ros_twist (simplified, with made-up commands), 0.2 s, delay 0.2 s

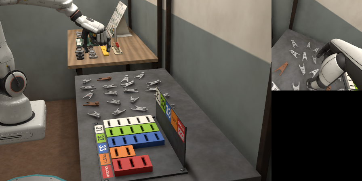R 484 241 226, 7 8 -99, 95 -30 4, 64, tips 22 7 177, 21 122 178, 8 62 106, -14 57 94, -30 55 85. Base. Camera 311 -1409 665, 20 90 -38, 97 -23 -2

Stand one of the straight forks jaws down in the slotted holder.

twist: {linear: {x: 0.023, y: -0.026, z: -0.198}, angular: {x: 0.28, y: -0.20, z: -0.97}}
gripper: {position: 0.040}
thumb: {thumb_x: 0.000, thumb_y: 0.024, thumb_z: -0.030}
index: {index_x: 0.005, index_y: -0.035, index_z: -0.074}
middle: {middle_x: 0.000, middle_y: 0.000, middle_z: 0.000}
ring: {ring_x: 0.000, ring_y: 0.000, ring_z: 0.000}
little: {little_x: 0.000, little_y: 0.000, little_z: 0.000}
cmd_vel: {linear: {x: 0.000, y: 0.000}, angular: {z: 0.00}}
